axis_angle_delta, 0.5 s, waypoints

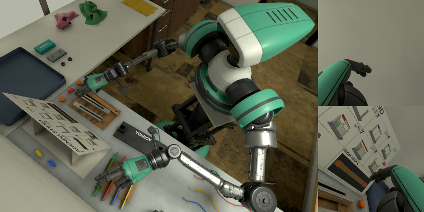R 600 -270 116, 49 -20 -85, 86 29 42, 96, tips 15 -11 123, 23 101 125, 6 104 125, -10 40 66, -21 39 59. L 606 213 291, 74 -2 -67, -67 -10 -74, 96, tips 15 12 123, 23 -106 124, 6 -106 125, -10 -40 66, -21 -39 60. Base. Camera 613 360 990, -33 -43 -84, -91 39 16

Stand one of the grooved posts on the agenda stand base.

right position: 2.7 5.5 -3.4; rotation: -0.63 0.55 0.54 28.6; gripper: 5.2; thumb: 0.0 2.5 0.1; index: 0.1 -2.4 0.0; middle: 0.0 -2.4 0.0; ring: 0.0 0.0 0.0; little: 0.0 0.0 0.0
left position: 0.1 0.1 -0.1; rotation: -0.76 0.62 -0.20 0.1; thumb: 0.0 0.0 0.0; index: -0.1 0.0 0.0; middle: 0.0 0.0 0.0; ring: 0.0 0.0 0.0; little: 0.0 0.0 0.1
base: 0.0 0.0 0.0
